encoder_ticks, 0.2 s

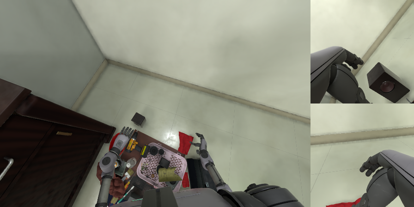R joints -36 15 83 87 10 -12, 210 -356 136, 50 35 -79, 60 -80 3, 78, tips 15 0 125, 25 93 126, 5 93 125, -15 94 122, -38 93 108. L joints -35 11 96 -89 24 70, 299 189 280, 42 -6 -91, -69 63 -36, 96, tips 15 12 123, 26 -105 124, 5 -106 125, -16 -106 122, -40 -102 103. Torso joints 17. Base. Head -9 69. Camera 215 -9 1104, 36 -5 -93, -15 -99 0
1643,2216,2995,3036,2166,1917,78,15,0,125,25,93,126,5,93,125,-15,94,122,-38,93,108,1646,2176,3141,1031,2325,2848,96,15,12,123,26,-105,124,5,-106,125,-16,-106,122,-40,-102,103,17,0,0,2048,1950,2830

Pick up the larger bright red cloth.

1657,2186,2988,3174,2235,1721,78,15,0,125,25,93,125,5,93,125,-15,93,122,-38,93,108,1646,2177,3141,1032,2325,2848,96,15,12,123,26,-105,124,5,-106,125,-16,-106,122,-40,-102,103,17,0,0,2048,1949,2830
